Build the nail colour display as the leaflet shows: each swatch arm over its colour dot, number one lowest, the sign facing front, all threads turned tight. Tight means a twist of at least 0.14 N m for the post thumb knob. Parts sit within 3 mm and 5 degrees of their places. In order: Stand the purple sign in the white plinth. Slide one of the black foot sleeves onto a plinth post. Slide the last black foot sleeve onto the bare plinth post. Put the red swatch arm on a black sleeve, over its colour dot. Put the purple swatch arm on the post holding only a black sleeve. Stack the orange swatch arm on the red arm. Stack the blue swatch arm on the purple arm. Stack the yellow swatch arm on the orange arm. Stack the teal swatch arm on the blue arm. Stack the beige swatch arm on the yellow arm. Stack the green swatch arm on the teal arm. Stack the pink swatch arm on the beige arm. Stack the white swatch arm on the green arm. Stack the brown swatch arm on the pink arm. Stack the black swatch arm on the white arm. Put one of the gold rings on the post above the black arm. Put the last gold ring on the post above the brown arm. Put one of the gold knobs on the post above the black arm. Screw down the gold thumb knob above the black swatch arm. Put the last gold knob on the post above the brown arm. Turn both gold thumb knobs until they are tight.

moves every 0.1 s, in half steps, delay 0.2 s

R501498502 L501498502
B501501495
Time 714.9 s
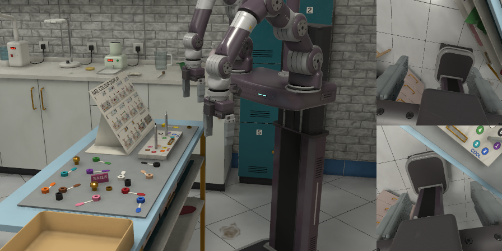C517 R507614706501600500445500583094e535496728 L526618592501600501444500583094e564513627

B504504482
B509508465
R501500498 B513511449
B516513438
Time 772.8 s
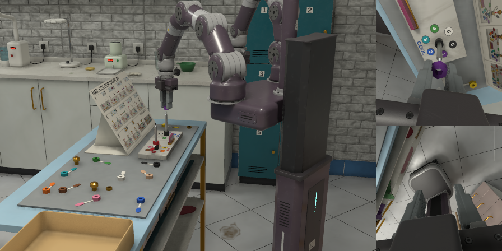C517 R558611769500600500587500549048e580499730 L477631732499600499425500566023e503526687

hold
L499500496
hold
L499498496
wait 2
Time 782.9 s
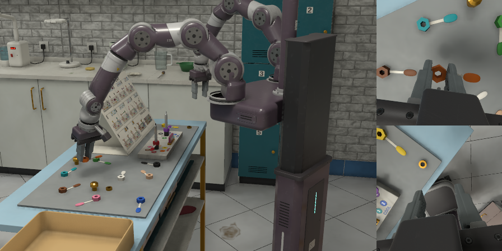C517 R509633776495600507581499559048e548524741 L413648637480595524579501562023e468538626

R391548515506490508500 L592468584501562498500
R391548515506492508500 L592466584501562498500
R395548514507492506500 L592466584501562498500
R406546515507492506500 L590466582501562498500
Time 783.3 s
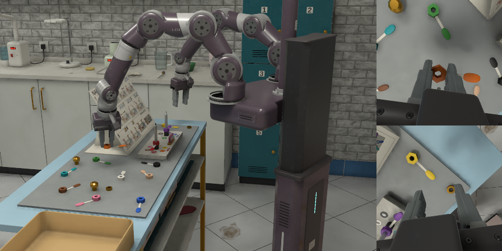C517 R485643779492599510577500564048e535542743 L431641654492595529597501523023e476529634

R432544511 L590468582501562498500
R463538506503498505500 L592468582501562498500
R485522502 L592466582501562498500
L591466578501560498500
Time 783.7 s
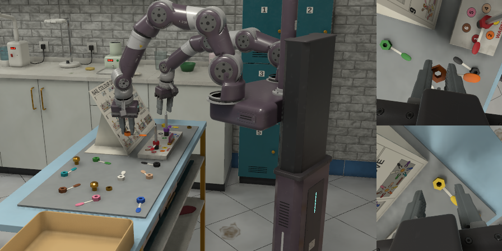C517 R470652781490599512575499567048e529562742 L449635671505595529598501479023e484522644

L585470572503556497500
L575476564503552497500
L556490548501538498500
L534504531500524500500
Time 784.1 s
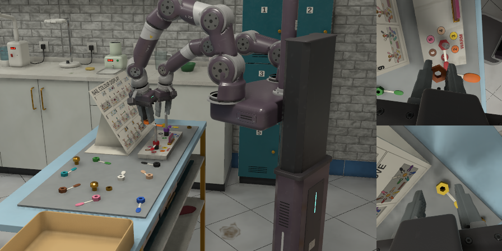C517 R470653781489599513575500567048e529564742 L466629686517595525582500442023e492518653

L518508516502512499500
L507502504
hold
hold
